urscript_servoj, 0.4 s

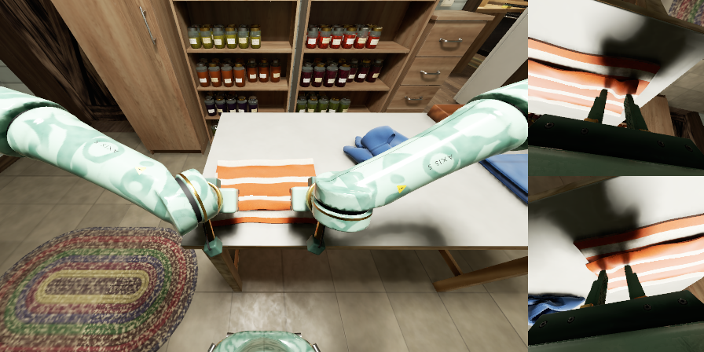R joints 123 27 -121 137 -155 91 -89, 456 -111 46, 56 0 -83, 0 100 -1, 30. L joints 120 29 -118 138 80 -95 146, 452 110 44, 55 0 -83, -1 100 -1, 30. Torso joints 216. Base. Head 0 49. Camera 200 0 427, 66 0 -75, 0 -100 0
servoj([2.1396, 0.4770, -2.1136, 2.3944, -2.7021, 1.5900, -1.5552]) # right
rq_move(184) # right
servoj([2.0858, 0.4985, -2.0655, 2.4055, 1.3937, -1.6517, 2.5519]) # left
rq_move(185) # left
set_torso([0.216])
set_base([0.000, 0.000, 0.0000])
set_head([0.0024, 0.8487])

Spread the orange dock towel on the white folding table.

servoj([2.1737, 0.5417, -2.0051, 2.4117, -2.4107, 1.5535, -1.6714]) # right
servoj([2.1622, 0.5468, -1.9945, 2.4259, 1.6463, -1.5658, 2.4053]) # left
